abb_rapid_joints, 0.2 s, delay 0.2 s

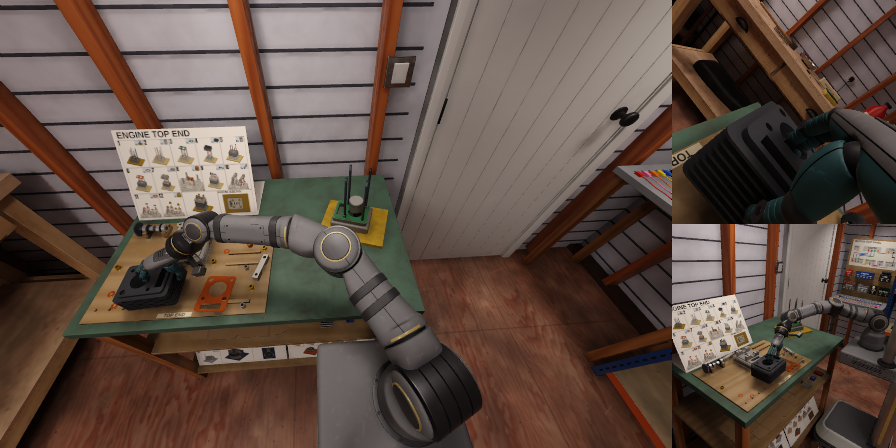R joints -23 76 74 57 -38 37 -42, 345 579 91, -3 29 -96, -19 94 29, 51, tips 13 6 105, 17 69 106, 4 70 105. Torso joints 488. Base. Camera 18 157 657, 65 -4 -76, -6 -100 0
MoveAbsJ [-23.1,76.4,73.6,57.1,-38.0,36.6,-42.2], vmax, fine, tool0;
g_MoveTo 51.0;
Set_thumb [12.9,5.8,104.7];
Set_index [17.4,69.2,105.6];
Set_middle [4.2,69.7,105.4];
Set_torso [488.3];
Set_base [0.0,0.0,0.0];

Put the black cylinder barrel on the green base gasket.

MoveAbsJ [-22.1,76.1,74.3,58.2,-37.6,36.0,-42.4], vmax, fine, tool0;
g_MoveTo 35.9;
Set_thumb [15.8,40.8,96.7];
Set_index [17.4,52.4,102.8];
Set_middle [3.5,57.8,103.1];
